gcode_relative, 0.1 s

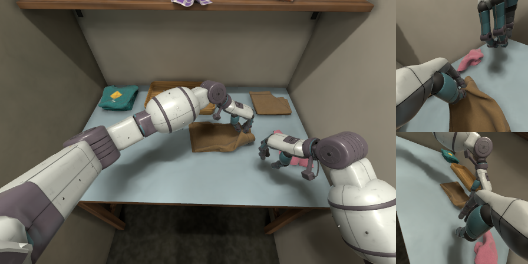R 488 -239 937, 5 3 -100, 79 61 6, 26, tips 21 35 154, 30 81 155, 6 81 155. L 671 -153 892, 1 -14 -99, -15 98 -14, 0, tips 22 -52 152, 31 -70 155, 6 -66 153. Base. Camera 124 6 1529, 63 5 -78, 8 -100 0

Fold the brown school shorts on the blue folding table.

T1 G91 G1 X0.0 Y0.0 Z0.0 A0.0 B0.0 C0.0 S25.9
T2 G91 G1 X0.1 Y-0.9 Z-3.1 A0.4 B0.1 C-0.1 S0.0
T2 M100 (thumb) 0.2 -1.7 -0.5
